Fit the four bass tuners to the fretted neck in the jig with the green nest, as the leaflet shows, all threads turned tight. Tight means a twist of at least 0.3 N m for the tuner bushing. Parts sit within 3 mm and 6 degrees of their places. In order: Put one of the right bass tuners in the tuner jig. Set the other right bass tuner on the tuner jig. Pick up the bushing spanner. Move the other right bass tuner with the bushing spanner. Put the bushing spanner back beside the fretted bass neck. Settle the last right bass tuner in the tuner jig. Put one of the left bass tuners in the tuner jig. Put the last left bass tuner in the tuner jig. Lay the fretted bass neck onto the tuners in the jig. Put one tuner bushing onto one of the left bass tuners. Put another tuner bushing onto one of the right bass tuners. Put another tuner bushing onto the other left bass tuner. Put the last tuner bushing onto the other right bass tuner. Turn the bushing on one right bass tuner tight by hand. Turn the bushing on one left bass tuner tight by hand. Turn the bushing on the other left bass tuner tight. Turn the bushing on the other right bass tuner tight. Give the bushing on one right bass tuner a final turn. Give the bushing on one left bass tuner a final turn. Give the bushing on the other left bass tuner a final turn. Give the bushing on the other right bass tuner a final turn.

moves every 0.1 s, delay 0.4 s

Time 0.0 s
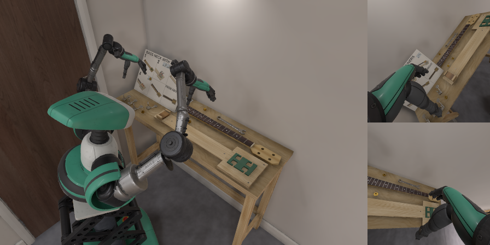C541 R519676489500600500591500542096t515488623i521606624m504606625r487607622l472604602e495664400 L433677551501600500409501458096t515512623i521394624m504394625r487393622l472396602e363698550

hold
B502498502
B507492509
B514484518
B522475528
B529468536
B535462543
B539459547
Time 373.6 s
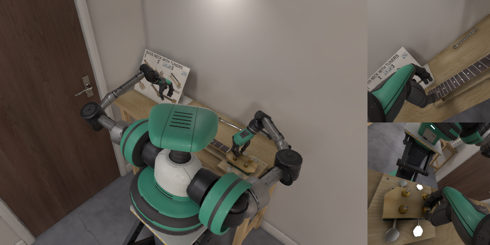C541 R573746467501600500400501494009t511535624i524559625m506559626r491540558l479540553e601686393 L476705539500600500432500427033t515477624i523429625m506429625r490460566l479461560e398685472

R499500498500550501500e505468473
R498500498500544501500t508513496i498492497r500501499l500501499
R498499498500539501500e495459494
R497500498500535501500
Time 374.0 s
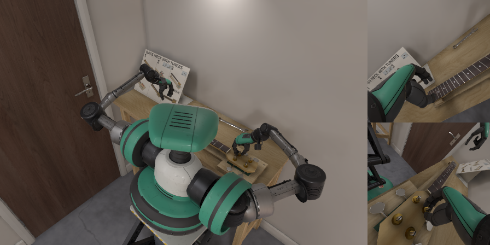C541 R573746467501600500422501562009t512535624i524559625m506559626r490541557l479541552e610681374 L476705539500600500432500427033t515477624i523429625m506429625r490460566l479461560e398685472

R497500498500532501500e494476501
R497500497500534501500t509513495r500501500e502504498
R497501498500539501500e506524500 Le499500500
R497501498500544500500e503523509
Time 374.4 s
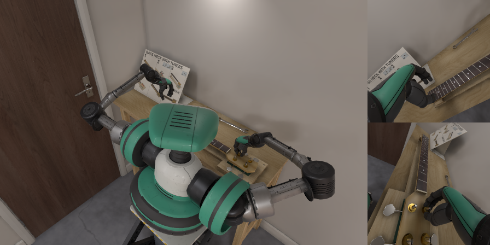C541 R574746467500600499472501596008t512535624i524560625m506558626r490542556l478542551e608666371 L476705539500600500432500427033t515477624i523429625m506429625r490460566l479461560e398685472

R497501499500550500500
R497501500499557501500
R497501500499561501500t506512496e482503549
R497501500499563500500
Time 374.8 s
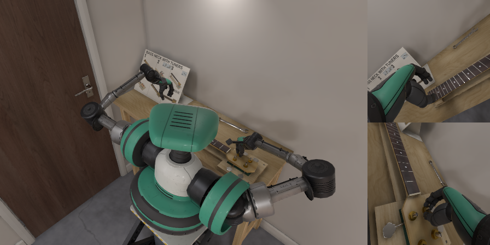C541 R573746467500600500525500597009t514536624i524561625m506559625r490543556l478542551e609670371 L476705539500600500432500427033t515477624i523429625m506429625r490460566l479461560e398685472

R497501501499563500500e472503553
R498501501499563500500e470504548
R499502501499563500500
R499502501499563500500e472516536
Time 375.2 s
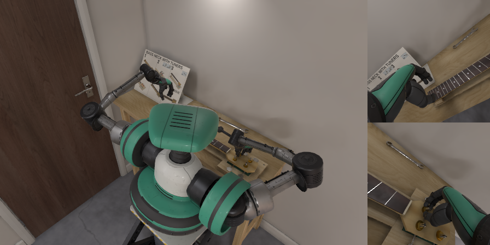C541 R573746467499600500583501555009t515535624i524560625m506558625r490543556l478542551e603673388 L476705539500600500432500427033t515477624i523429625m506429625r490460566l479461560e398685472

R499502501499563500500e470504532 Le500504500
R499503501498562500500e468491528
R499502501499548500500e475489520
R499502500500525500500
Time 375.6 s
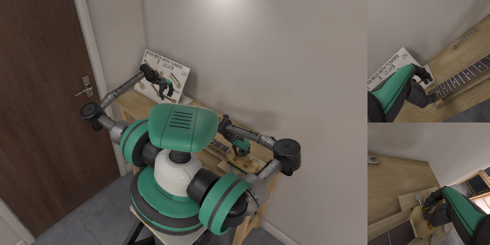C541 R573745467499600500593501463009t515535624i524560625m506558625r490543556l478542551e592677404 L476705539500600500432500427033t515477624i523429625m506429625r490460566l479461560e398685472

Rt509514496
hold
hold
R500500501t506510498i498494498m500495498
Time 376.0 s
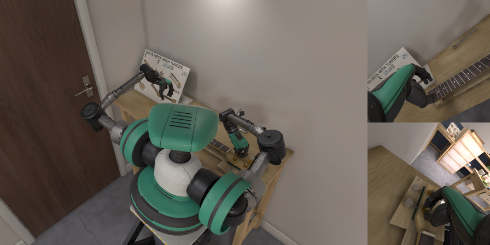C541 R573745467499600499561500421009t513535624i524559625m506559625r490543556l478542551e583673412 L476705539500600500432500427033t515477624i523429625m506429625r490460566l479461560e398686472

R500498501500497500500t501503499i499498499m500499499
R500491501501477500500t499499500i500500499m500501500
R500484500501455499500t500498500i500500499m500502500e511473484
R500479499501442499500t500497500i500501500m500503500e517466475
R500480498501439499500t500497500m500504500r500499502l500499502e520468468
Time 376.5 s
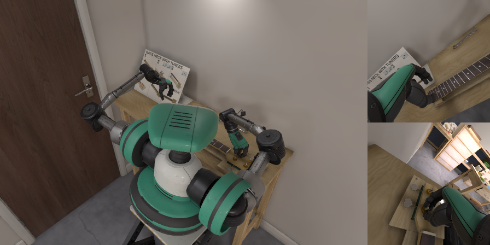C541 R572745467499600500561500421009t514535624i524560625m506557625r490543556l478542551e583673412 L476705539500600500432500427033t515477624i523429625m506429625r490460566l479461560e398686472

R503485497501438500500t501497500i500502501m500504500r500497504l500499503e526474459
R506494493501438500500r500498506l501497504e529483453
R508499492501439500500r500499504l501498505e531492447
R508500492501439500500i500501500r500500502l500500503e530498442
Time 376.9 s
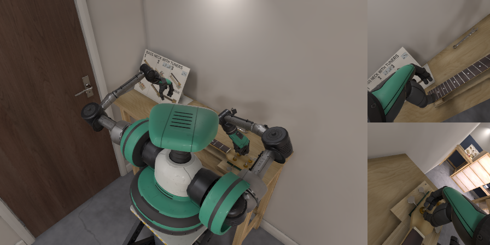C541 R573740467500600500596500471012t514533624i524561625m506560625r490543556l478542551e589662403 L476705539500600500432500427033t515477624i523429625m506429625r490460566l479461560e398686472

R508500491501439500500r500500502l500500503e527504439
R508499492501440500500r500500502l500500503e522509442
R508499493501448500500l500500502e514506453
R508500495501456500500r500500502l500500502e507503468
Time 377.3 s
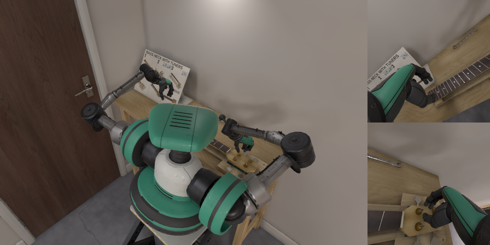C541 R575737465499600500584501553017t514531624i524562625m506563625r490540562l479539556e601657383 L476705539500600500432500427033t515477624i523429625m506429625r490460566l479461560e398686472

R507500496501462500500r500500502e504502478
R507500498501464501500e507513482
R508499498501465501500e510528486
R508500497501465501500
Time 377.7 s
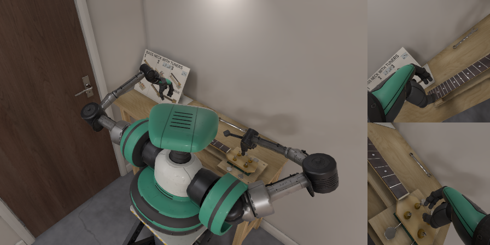C541 R577737462500600499522501598017t514531624i524563625m506563625r490540564l478539559e607659365 L476705539500600500432500427033t515477624i523429625m506429625r490460566l479461560e398686472

R508501495500464500500
R507501495500459500500
R507501496500455500500
R507501495500449500500e499520528
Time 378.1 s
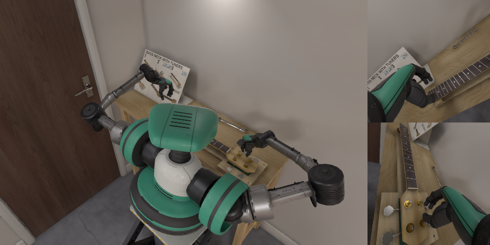C541 R579737461500600500472500596017t514531624i524563625m506563625r490540566l478539560e610668359 L476705539500600500432500427033t515477624i523429625m506429625r490460566l479461560e398686472

R507501495500443499500e495514539
R507500495500439499500e490509548
R507501495500438500500e486508551
R505500496500438500500e481503552
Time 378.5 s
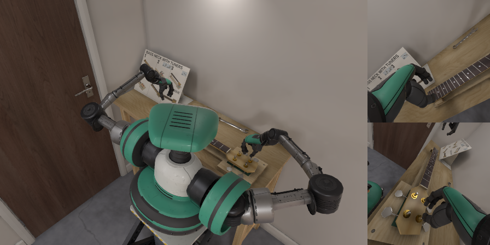C541 R583737458500600500418500557017t514531624i524563625m506563625r490540566l478539560e611678365 L476705539500600500432500427033t515477624i523429625m506429625r490460566l479461560e398686472

R502502498499438499500e477502550
R499503500500438498500
R498509500499438498500e475500540
R499513501500438497500e477495532
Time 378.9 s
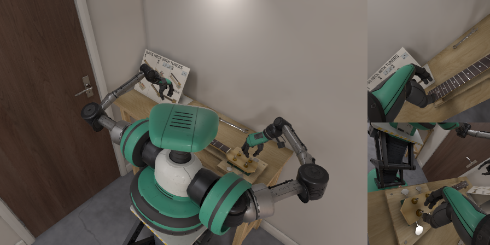C541 R585737456498600501403499477017t514531624i524563625m506563625r490540566l478539560e607681383 L476705539500600500432500427033t515477624i523429625m506429625r490460566l479461560e398686472

R500516501500438497500e481492523
R500516500500454498500e488494514
R500513499499478498500
hold
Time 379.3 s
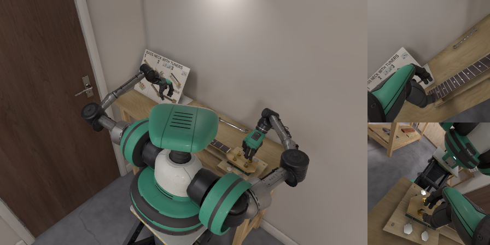C541 R585740457498600501454500411017t514531624i524563625m506563625r490540566l478539560e597681399 L476705539500600500432500427033t515477624i523429625m506429625r490460566l479461560e398686472

R501503500
R501500500500500499500
R500500500
hold
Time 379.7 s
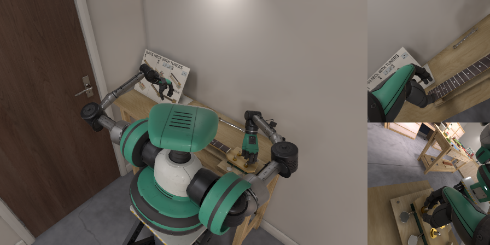C541 R585745456499600500493500400017t514531624i524563625m506563625r490540566l478539560e594680403 L476705539500600500432500427033t515477624i523429625m506429625r490460566l479461560e398686472

Rt501503500i499497500m501497500
Ri500495500m501496500
R500501500
Rt500498500i500499500m500496500
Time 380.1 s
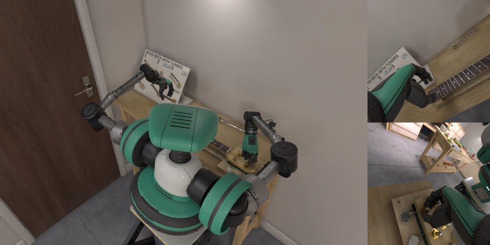C541 R585745457500600500493500400017t514531624i524563625m506563625r490540566l478539560e594680403 L476705539500600500432500427033t515477624i523429625m506429625r490460566l479461560e398686472

Rt501504499i499498499m499499499
Rt501507498i499497499m499498499r500500498l501500498
R501501500500507500500m500499499r500500497
R501501500500528500500l501500497
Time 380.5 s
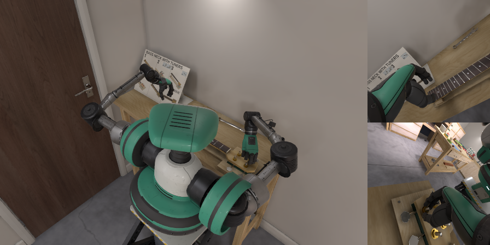C541 R585745456500600500493500400014t515531624i524560626m507559625r490540566l478539560e594680403 L476705539500600500432500427033t515477624i523429625m506429625r490460566l479461560e398686472

R501501500500549500500t501507499i499496499m500499500r500500497e511510486
R502501499500560501500t502508498m500498499l500500498e517507478
R501501499500562501500t502510498i499495499m499497499r500500497l500500498
R501501498500563500500t503511497i499494498m500496499l500500498e526504459
R501500498500563500500
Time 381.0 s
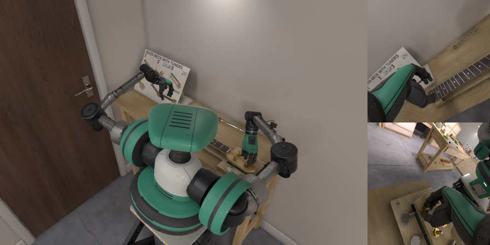C541 R585745457500600500469500405012t514533624i524560625m507559624r490540563l479539557e596682401 L476705539500600500432500427033t515477624i523429625m506429625r490460566l479461560e398686472

R501500498500562501500t504514496i499494498m500495498r500501498l500501498e524497446
R501500498500562501500
R501500497500562501500e515490442
R500500497501561501500t505514496i498493498m500494498r499501498l500501498
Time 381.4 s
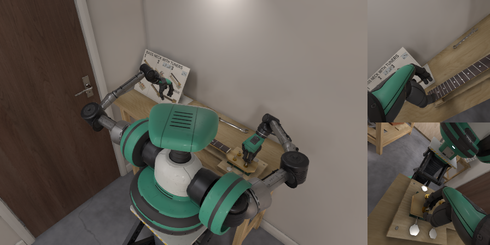C541 R585745457501600500408500460011t513533624i524559625m506559625r490540560l479539555e605684386 L476705539500600500432500427033t515477624i523429625m506429625r490460566l479461560e398686472

R500500497501558501500
R499500498501554501500e500474468
R498500498500546501500i498491497r500501499l500501499
R497499499500539501500
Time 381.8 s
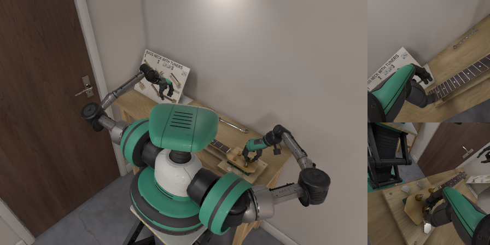C541 R585746456500600499410501543010t513534624i524560625m506559625r491541558l479540553e612680365 L476705539500600500432500427033t515477624i523429625m506429625r490460566l479461560e398686472

R497500499500534501500
R496500498500533500500e499493496
R496500498499536500500e503514497 Le500502501
R497500499499540500500e505529501
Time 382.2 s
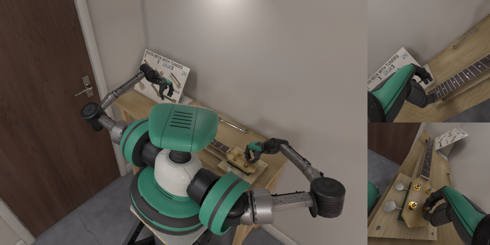C541 R586746456500600500459500591010t514535624i524560626m506559625r490542556l478542551e611670356 L476705539500600500432500427033t515477624i523429625m506429625r490460566l479461560e398686472

R497500499500543500500e504525509
R497501500500550500500
R497501500500557501500
R497501501499561501500e492501554
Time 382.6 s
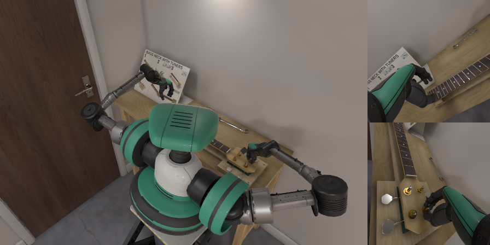C541 R586746456500600499507501600010t514534624i523560626m506559625r490542556l478542551e612673355 L476705539500600500432500427033t515477624i523429625m506429625r490460566l479461560e398686472

R497501501499562500500e486499561
R497501501499562500500e481499561
R498501502499562500500
R498502502498562501500e476495549
